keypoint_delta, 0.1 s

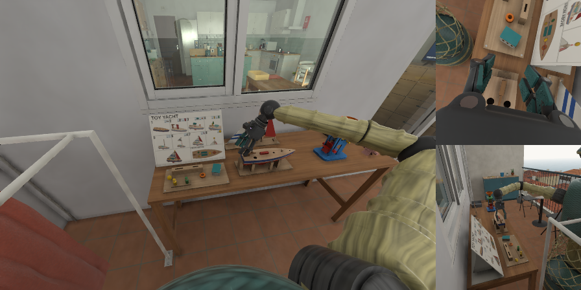R 125 468 597, -47 88 -7, -14 0 99, 61. Camera 618, 0 60 80, 100 0 0

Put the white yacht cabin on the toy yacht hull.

R454507486492499490502499528
